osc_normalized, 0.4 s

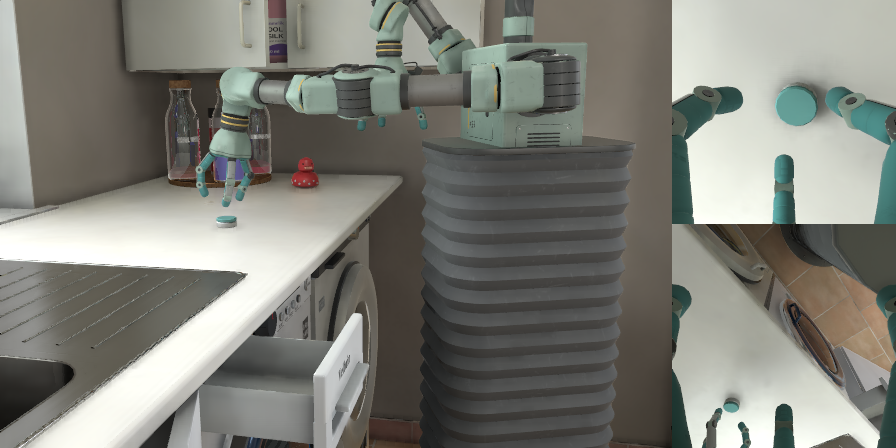R 282 -120 1222, 0 0 -100, 0 100 0, 142, tips 0 -82 147, 71 41 147, -71 41 147. L 666 -81 1072, 19 -8 -98, -77 -62 -10, 72, tips 0 44 147, 38 -22 147, -38 -22 146. Camera 619 1437 1309, -13 -97 -20, -99 14 -1

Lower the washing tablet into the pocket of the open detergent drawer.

[0.000, 0.005, 0.000, 0.000, 0.000, 0.000, -1.00, 0.000, 0.000, 0.000, 0.000, 0.000, 0.000, 0.000, 0.000, 0.000, 0.000, 0.003, 0.000, 0.000, 0.000, 0.000, -0.01, 0.000, 0.000, 0.000, 0.000, 0.000, 0.000, 0.000, 0.000, 0.000]
